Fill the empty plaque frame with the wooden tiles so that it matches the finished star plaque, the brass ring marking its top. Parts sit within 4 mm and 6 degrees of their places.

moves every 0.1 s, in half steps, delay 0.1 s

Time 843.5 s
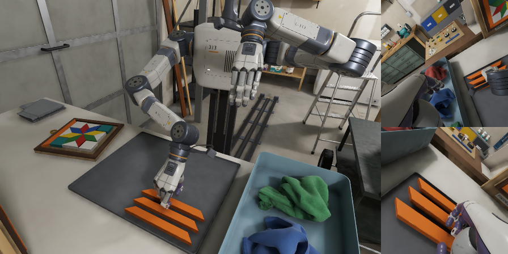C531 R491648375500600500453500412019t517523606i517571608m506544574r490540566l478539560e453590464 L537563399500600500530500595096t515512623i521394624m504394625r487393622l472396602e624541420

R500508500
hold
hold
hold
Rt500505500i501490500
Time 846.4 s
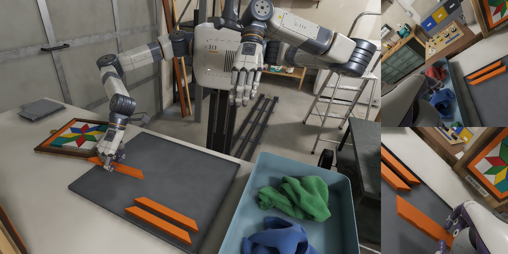C531 R436638406500600500467500406011t518528608i518563608m506545563r490543556l478541551e413579503 L537563399500600500530500595096t515512623i521394624m504394625r487393622l472396602e624541420

R401500555500492500500
R400500557500492500500
R403498554500494500500
R403500554500494500500
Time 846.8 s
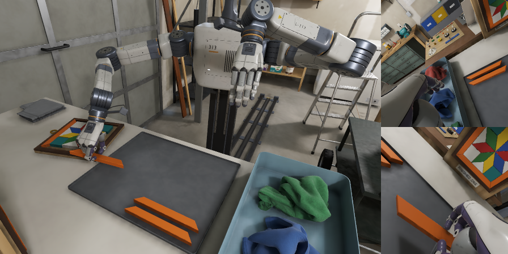C531 R415638418500600500472500404011t518528608i518563608m506545563r490543556l478541551e408574520 L537563399500600500530500595096t515512623i521394624m504394625r487393622l472396602e624541420

R403500554500492500500
R401500555500492500500e493474548
R401502555500494500500e495474539
R404506552499494502500e499488534
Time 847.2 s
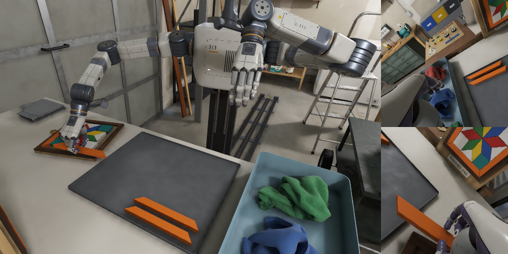C531 R394639430500600500477500403011t518528608i518563608m506545563r490543556l478541551e406569531 L537563399500600500530500595096t515512623i521394624m504394625r487393622l472396602e624541420

R419510546500494500500e500496523
R436514537500494500500
R458512521t500511493
R479510511
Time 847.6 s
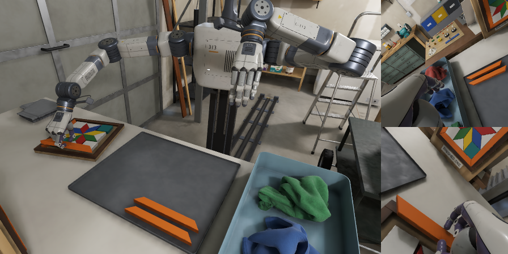C531 R378641439500600500481500402011t518528608i518563608m506545563r490543556l478541551e406567537 L537563399500600500530500595096t515512623i521394624m504394625r487393622l472396602e624541420

R491506505
hold
hold
hold
R500504500501494498500
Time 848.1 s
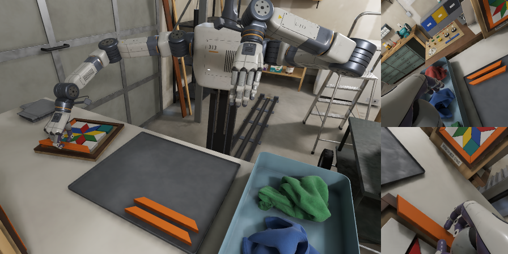C531 R376642440500600500481500402011t518528607i518563608m506545563r490543556l478541551e406568537 L537563399500600500530500595096t515512623i521394624m504394625r487393622l472396602e624541420

R501508498500490497500
R501510498
R503508500
R503508500
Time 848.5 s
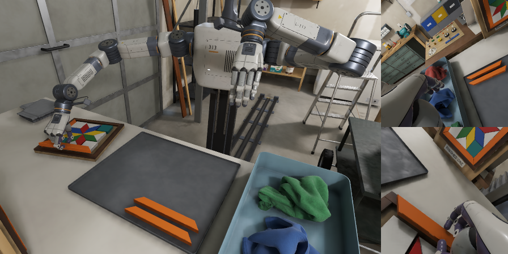C531 R377643440501600500485500401011t518528607i518563608m506545563r490543556l478541551e406569536 L537563399500600500530500595096t515512623i521394624m504394625r487393622l472396602e624541420

R503508500
R502506504
R501502508
R500500510
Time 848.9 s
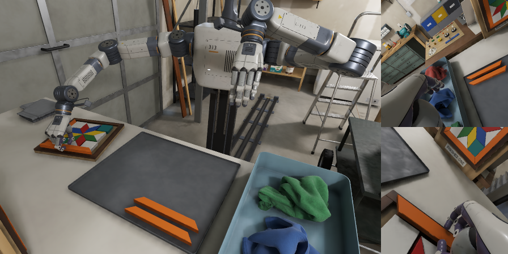C531 R377645440501600500485500401011t518528607i518563608m506545563r490543556l478541551e406569536 L537563399500600500530500595096t515512623i521394624m504394625r487393622l472396602e624541420

R501500508
R501500506
R500500503
R499502502501500496500
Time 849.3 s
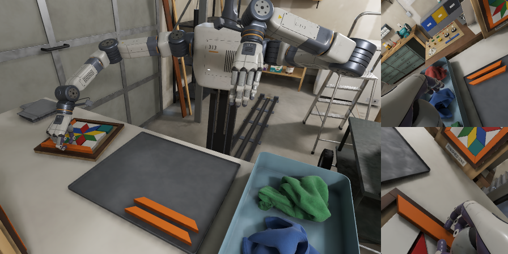C531 R377645441501600500485500401011t518528607i518563608m506545563r490543556l478541551e406569537 L537563399500600500530500595096t515512623i521394624m504394625r487393622l472396602e624541420

R499506502499500492500
R497506500t499511493
R494504501
R496504502502500504500
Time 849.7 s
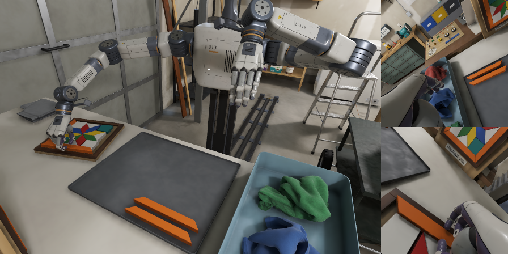C531 R377646442505600499485500401011t518528607i518563608m506545563r490543556l478541551e406569537 L537563399500600500530500595096t515512623i521394624m504394625r487393622l472396602e624541420

R499504502502500507500
R500502500501500506500
R500502500
hold
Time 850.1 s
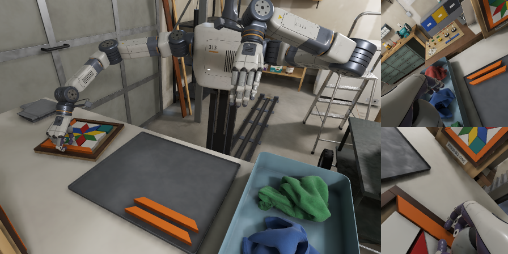C531 R377647442502600500486500401011t518528607i518563609m506545563r490543556l478541551e406569537 L537563399500600500530500595096t515512623i521394624m504394625r487393622l472396602e624541420

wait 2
R500500500t499506497i501493497
Rt501500500i500499500
Rt500498500i500502500
Rt500495500i500504500
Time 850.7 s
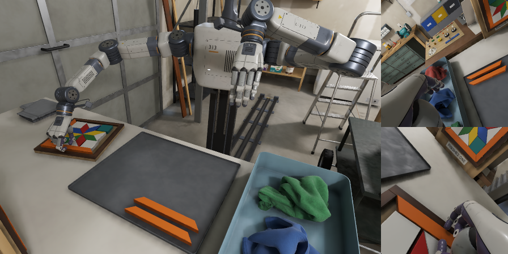C531 R377647442501600500485500401011t518528607i518563609m506545563r490543556l478541551e406569537 L537563399500600500530500595096t515512623i521394624m504394625r487393622l472396602e624541420

Rt499493499i499509499m500499503r500499502l500499502
Rt499496499i499506499m500499506r501497503l500499504
Rr500498506l500499503
Rt500501500m500500506r500499504l501499505
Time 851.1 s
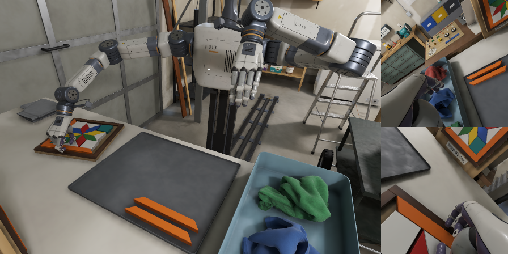C531 R377647442501600500486500401020t517522607i517570608m506544566r490541558l478540553e406569537 L537563399500600500530500595096t515512623i521394624m504394625r487393622l472396602e624541420

R500496500m500500506r500500503
R500488500r500500502l501499504
R505480496r500500502l500500502
R516476489500502500500r500500502
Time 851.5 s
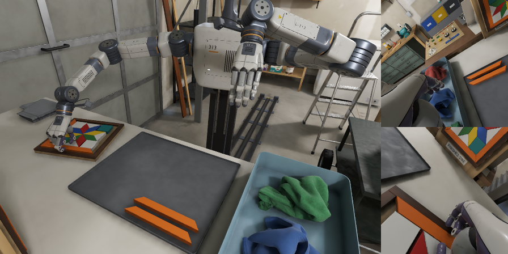C531 R377646442502600500486500401019t517523607i517571608m506544573r490540563l479539558e406569537 L537563399500600500530500595096t515512623i521394624m504394625r487393622l472396602e624541420

R533478477r500500502l500500501
R554484463500504500500r500500502
R572490450500506500500
R584494441500508500500
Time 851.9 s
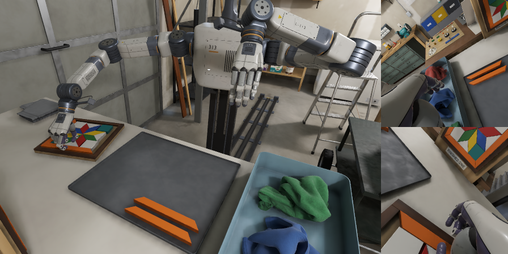C531 R383641437501600500484500401019t517523607i517571608m506544574r490540565l478539559e406568536 L537563399500600500530500595096t515512623i521394624m504394625r487393622l472396602e624541420

R593498436500508500500e503512454
R597498434500508500500e505514445
R596500435500508500500e507516442
R593500436500508500500
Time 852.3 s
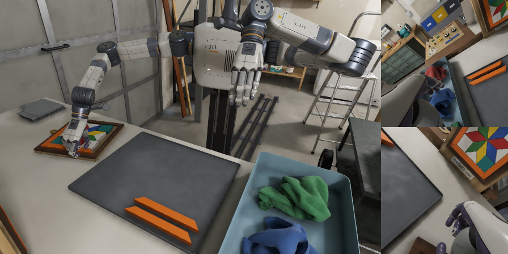C531 R402641424501600500478500402019t517523607i517571608m506544574r490540566l478539560e406570527 L537563399500600500530500595096t515512623i521394624m504394625r487393622l472396602e624541420

R594500434500510500500
R592500437500510500500
R595500437500508500500
R595500437500508500500
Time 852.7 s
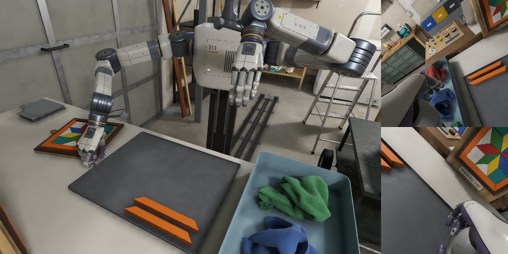C531 R422640410501600500471500404019t517523607i517571608m506544574r490540566l478539560e409576513 L537563399500600500530500595096t515512623i521394624m504394625r487393622l472396602e624541420

R596500435500508500500e539518414
R593500436502508501500
R593500436500508503500
R596500435499508502500
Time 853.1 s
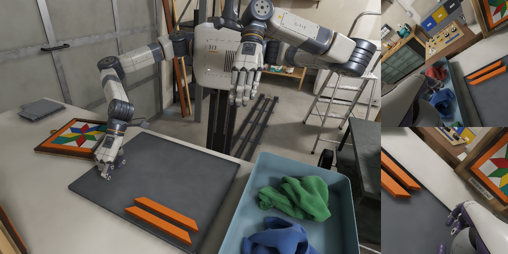C531 R442640396501600500466500406019t517523607i517571608m506544574r490540566l478539560e417580496 L537563399500600500530500595096t515512623i521394624m504394625r487393622l472396602e624541420

R596500435500508500500
R595500437500508500500e571508418
R595502437499508502500e577506423
R593504436499508502500e586504425
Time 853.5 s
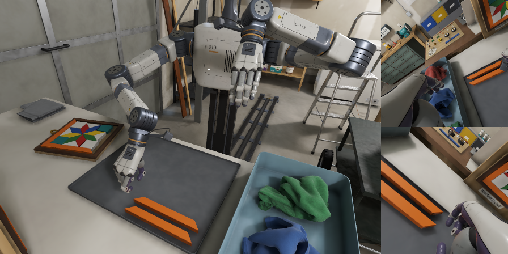C531 R462641382501600500460500408019t517523607i517571608m506544574r490540566l478539560e431584478 L537563399500600500530500595096t515512623i521394624m504394625r487393622l472396602e624541420

R588508439500508500500e590504433
R580514446500508500500e590504443
R563518458
R542520472499504502500
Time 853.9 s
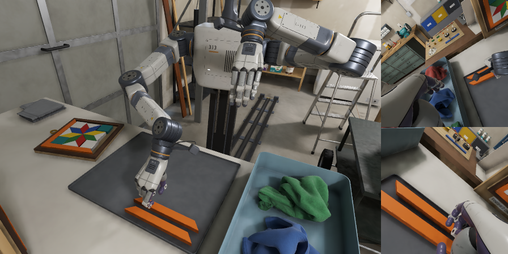C531 R480642369500600501455501411019t517523607i517571608m506544574r490540566l478539560e450585464 L537563399500600500530500595096t515512623i521394624m504394625r487393622l472396602e624541420

R521516486
R508508493
hold
hold
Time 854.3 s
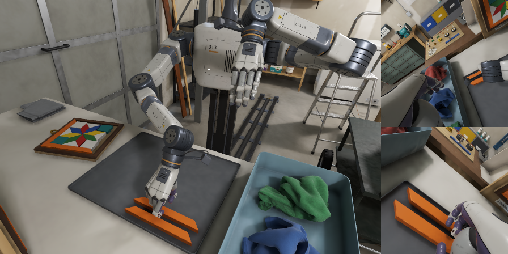C531 R486646365500600500453500412019t517523607i517571608m506544574r490540566l478539560e458586460 L537563399500600500530500595096t515512623i521394624m504394625r487393622l472396602e624541420

hold
R502512501
R500522503
R500524503
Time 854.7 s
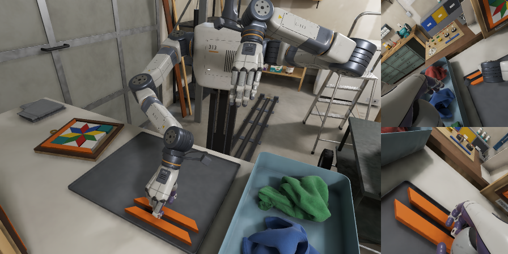C531 R486647365500600500453500412019t517523607i517571608m506544574r490540566l478539560e458586460 L537563399500600500530500595096t515512623i521394624m504394625r487393622l472396602e624541420

R500516500
R501508498
hold
hold
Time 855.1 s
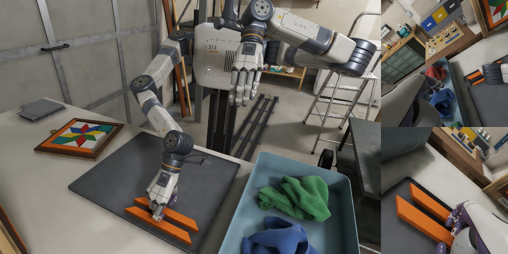C531 R486650365500600500453500412019t517523607i517571608m506544574r490540566l478539560e459588460 L537563399500600500530500595096t515512623i521394624m504394625r487393622l472396602e624541420

R500502500
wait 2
Rt500510500i501490500
Rt500503499i500497499
Rt500507498i501494498m500500497r500500498l501500498
Rt501509496i502492496r500500497
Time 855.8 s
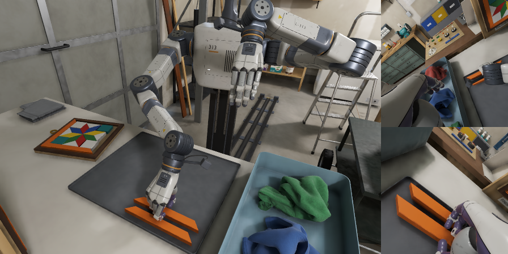C531 R486650365500600500453500412011t517528606i517565607m506544574r490540566l478539560e459588460 L537563399500600500530500595096t515512623i521394624m504394625r487393622l472396602e624541420

Rt501510496i501491496m500500497r500500497l501500497
Rm500500497r500500497
R500496500t501510496i502489496m500500497r500500497l501500497
R500488500m500500497r500500497
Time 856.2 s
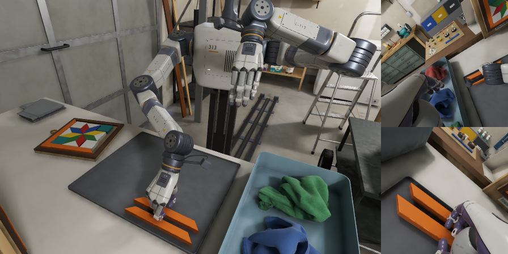C531 R486650365500600500453500412010t517530606i518565607m507544569r490540562l479539556e459588460 L537563399500600500530500595096t515512623i521394624m504394625r487393622l472396602e624541420

R495472506500496500500t501511495m500500497r500500497l500500498
R486454517500490500500t501512495i502489495m500500497r500501497l500500498
R468450538500480500500e423478531
R448462564501466498500m500500497r500501498l500501498e392480558
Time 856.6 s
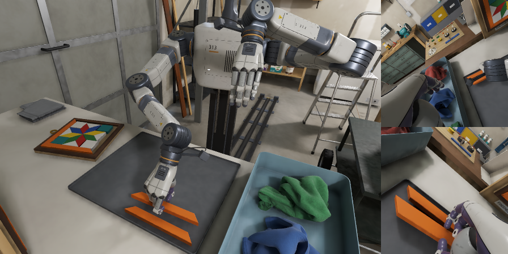C531 R485643368500600500458500409010t518530607i519565608m507544566r490540558l479539554e455586461 L537563399500600500530500595096t515512623i521394624m504394625r487393622l472396602e624541420

R428478586501452498500e374484587
R415486603500442500500e369484613
R409492614500436500500t501512494m500501499r499501499l500501499e377474625
R409498617501436498500
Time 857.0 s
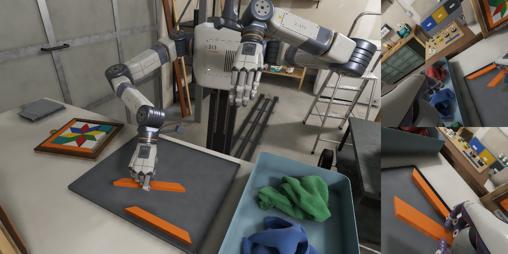C531 R469638387499600499493499400009t517530607i519565608m507544563r490541557l479540552e430582478 L537563399500600500530500595096t515512623i521394624m504394625r487393622l472396602e624541420

R409500614501436498500
R410500612501436498500r500502499l500501499
R414500608501440498500
R413502605501442498500
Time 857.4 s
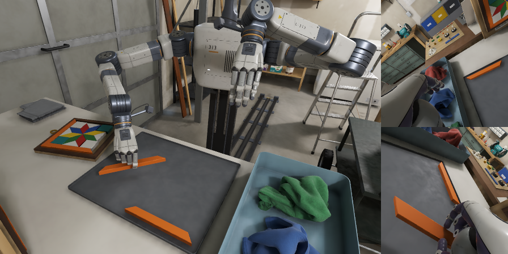C531 R451638411499600500538500408010t517530607i519565608m507545563r490543556l478542551e412576505 L537563399500600500530500595096t515512623i521394624m504394625r487393622l472396602e624541420

R413502605501442498500
R410502610501438498500
R408502611501436498500
R407502613500434500500
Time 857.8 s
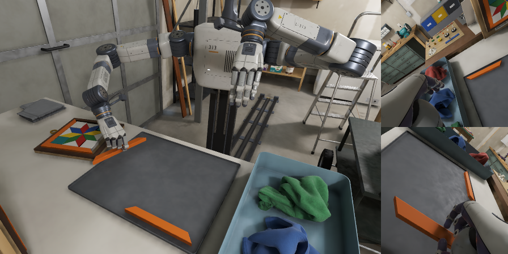C531 R433638434500600500574500432010t517530607i519565608m507545563r490543556l478542551e407572525 L537563399500600500530500595096t515512623i521394624m504394625r487393622l472396602e624541420

R413504609500438500500
R419510601501444498500
R432514584503452500500
R454514556503468500500
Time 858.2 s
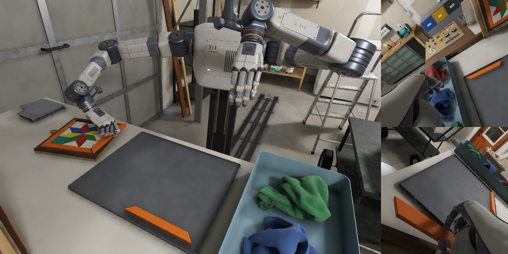C531 R415640456500600499595500469010t517530607i519565608m507545563r490543556l478542551e406569536 L537563399500600500530500595096t515512623i521394624m504394625r487393622l472396602e624541420

R473512532503482500500e500496500
R486510515502490501500e500496497
R492504507
hold
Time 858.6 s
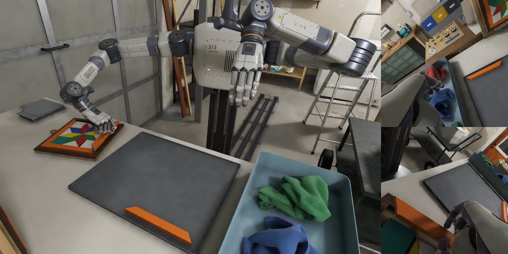C531 R410642462500600500598500482010t517530607i519565608m507545563r490543556l478542551e406568537 L537563399500600500530500595096t515512623i521394624m504394625r487393622l472396602e624541420

hold
hold
R500508500501504498500
R502516501501506498500
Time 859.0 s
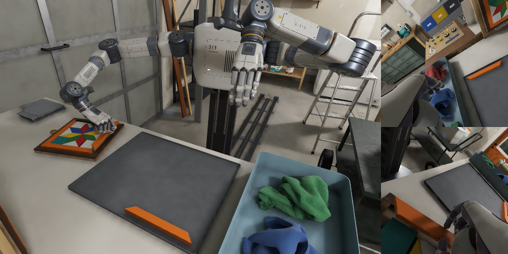C531 R410642463500600500598500481010t517530607i519565608m507545563r490543556l478542551e406568537 L537563399500600500530500595096t515512623i521394624m504394625r487393622l472396602e624541420

R500518503
R499512502
R494504501
R492500501
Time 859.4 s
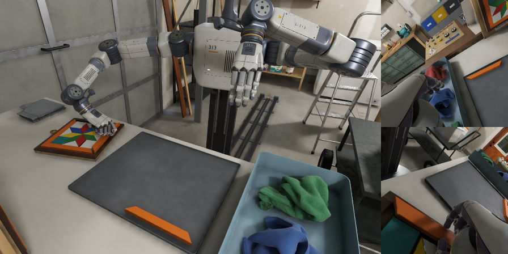C531 R410645463500600501598500479010t517530607i519565608m507545563r490543556l478542551e406569536 L537563399500600500530500595096t515512623i521394624m504394625r487393622l472396602e624541420

R492500501
R493500502
R494500501
hold
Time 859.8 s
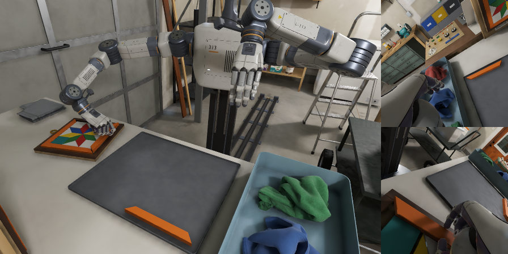C531 R408645463500600501598500479010t517530607i519565608m507545563r490543556l478542551e406569536 L537563399500600500530500595096t515512623i521394624m504394625r487393622l472396602e624541420

R498504499506500499500
R500508497508500499500
R501506496
R498502496
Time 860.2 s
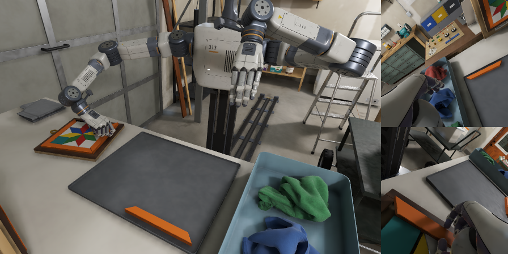C531 R408646463501600504598500479010t517530607i519565608m507545563r490543556l478542551e406570534 L537563399500600500530500595096t515512623i521394624m504394625r487393622l472396602e624541420

R500502497497500500500
R500504500493500502500
hold
R502502501t502512494
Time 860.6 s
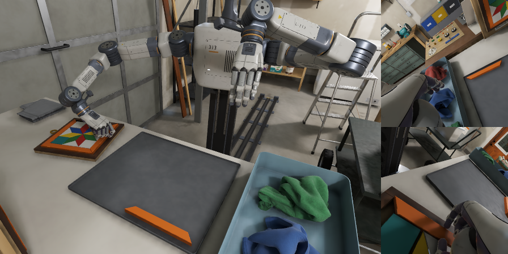C531 R408647463500600501598500479010t517530607i519565608m507545563r490543556l478542551e406570534 L537563399500600500530500595096t515512623i521394624m504394625r487393622l472396602e624541420

R502502501498500499500
R500500500
hold
hold
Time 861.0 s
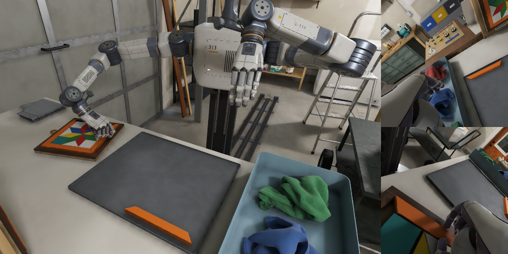C531 R408647463500600501598500479010t518530607i519565608m507545563r490543556l478542551e406570535 L537563399500600500530500595096t515512623i521394624m504394625r487393622l472396602e624541420

Rt501509495i500492496
Rt501503499i500497499
Rt500499500i500501500
Rt500497500i500503500
Rt500494501i500506500
Rt499494500i499505500m500499505r500498504l501498504
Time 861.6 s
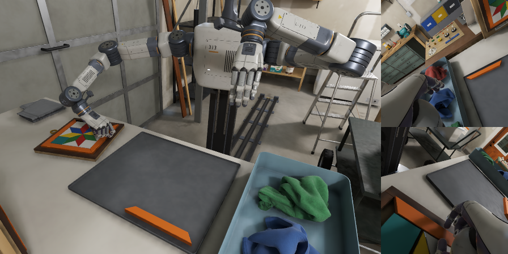C531 R408647463500600501598500479011t518529607i519565608m507545563r490543556l478542551e406570535 L537563399500600500530500595096t515512623i521394624m504394625r487393622l472396602e624541420

Rm500499506l500499503
Ri499501500m500500506r500498507l501498506
Rm500500506r500500504
R500492500m500500505r500500504l500500503
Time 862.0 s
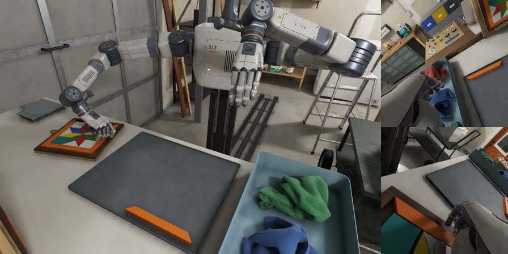C531 R408647462500600501598500479019t517523607i518570608m507544568r490541560l478540554e406570535 L537563399500600500530500595096t515512623i521394624m504394625r487393622l472396602e624541420

R500484500m500500504r500500502l500500502
R500478500r500500502l500500502
R502478501499500502500r500500502
R500480500
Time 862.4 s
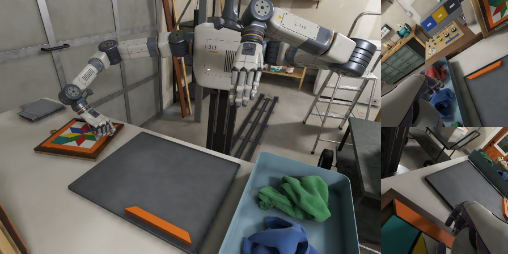C531 R408644463500600501598500479019t517523607i517570608m507544573r490541564l478539558e406569536 L537563399500600500530500595096t515512623i521394624m504394625r487393622l472396602e624541420

R500484500r500499501
R500490500
hold
hold
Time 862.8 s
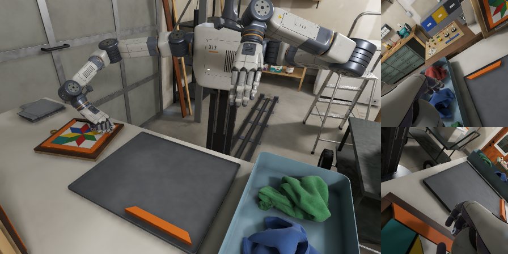C531 R408641463500600500598500479019t517523607i517570608m507544574r490540566l478539559e406568537 L537563399500600500530500595096t515512623i521394624m504394625r487393622l472396602e624541420

hold
B500500503
B500500511
B500500523
B500500536
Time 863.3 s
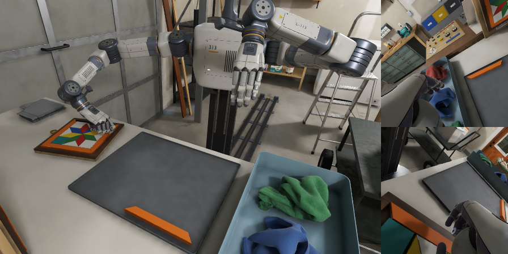C531 R409641461500600500598500480019t517523607i517570608m507544574r490540566l478539559e406568535 L538563399500600500528500596096t515512623i521394624m504394625r487393622l472396602e625541421

B500500548
B500500557
B500500563
B500500570
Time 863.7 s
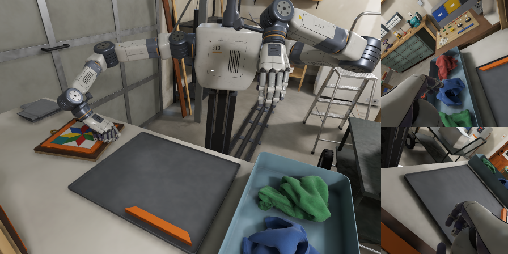C531 R420641442500600500600500494019t517523607i517570608m507544574r490540566l478539559e407568515 L557563399500600500515500599096t515512623i521394624m504394625r487393622l472396602e640541433

B500500572
B500500574
B500500575
B500500573
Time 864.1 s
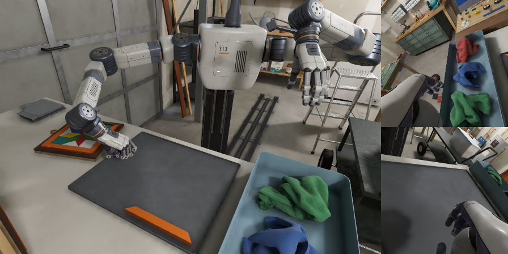C531 R443641416500600500599500516019t517523607i517570608m507544574r490540566l478539559e414568485 L586563404500600500493500600096t515512623i521394624m504394625r487393622l472396602e660541455

B500500568
B500500560
B500500551
B500500542
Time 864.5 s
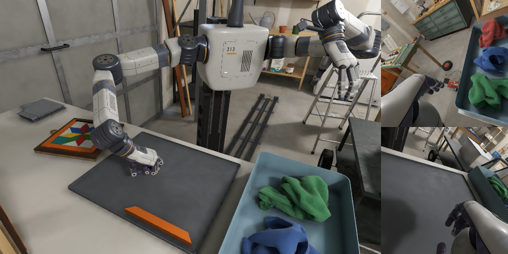C531 R470640397500600500593500536019t517523607i517570608m507544574r490540566l478539559e427568458 L612563415500600500472500596096t515512623i521394624m504394625r487393622l472396602e673541480

B500500531
B500500519
hold
hold
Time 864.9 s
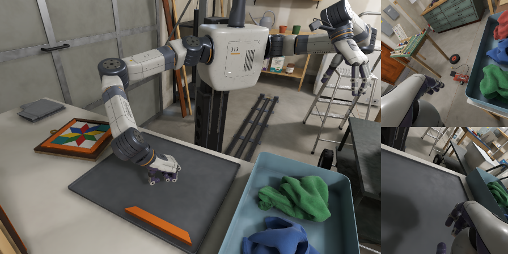C531 R484640389499600500589500545019t517523607i517570608m507544574r490540566l478539559e435568446 L624563422500600500463500593096t515512623i521394624m504394625r487393622l472396602e678541493

hold
hold
hold
hold
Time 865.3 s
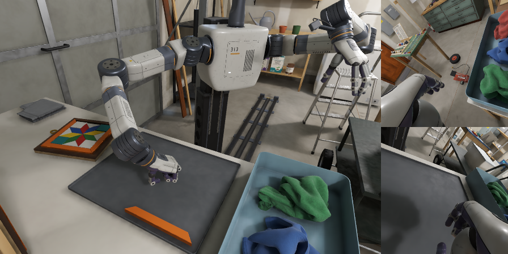C531 R484641389500600500589500545019t517523607i517570608m507544574r490540566l478539559e435568446 L624563421500600500463500593096t515512623i521394624m504394625r487393622l472396602e678541492

R500500497500506500500
R498500493500514500500
R498500486500528500500
R499500482500542500500
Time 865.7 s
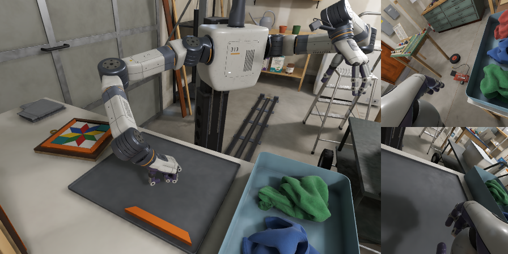C531 R484641389500600500591500541019t517523607i517570608m507544574r490540566l478539559e435568446 L624563422500600500463500593096t515512623i521394624m504394625r487393622l472396602e678541493

R500498477500552500500
R498498473500558500500
R499500472498562499500
R498500470498564499500
